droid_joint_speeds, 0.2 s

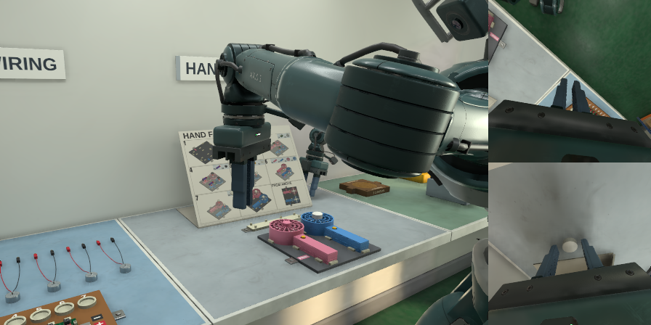R joints 86 63 -111 66 -67 60 116, 511 -459 22, 12 21 -97, -87 50 0, 44. L joints 108 73 -94 117 100 -99 44, 380 328 233, 1 0 -100, 0 100 0, 12. Torso joints 384. Base. Camera 120 847 417, 44 -88 -21, -89 -45 1

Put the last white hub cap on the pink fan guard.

[-0.06, -0.03, 0.00, -0.04, 0.02, -0.05, -0.03, 0.60, 0.00, 0.00, 0.00, 0.00, 0.00, 0.00, 0.00, 0.89, 0.000, 0.000, 0.000, 0.00]
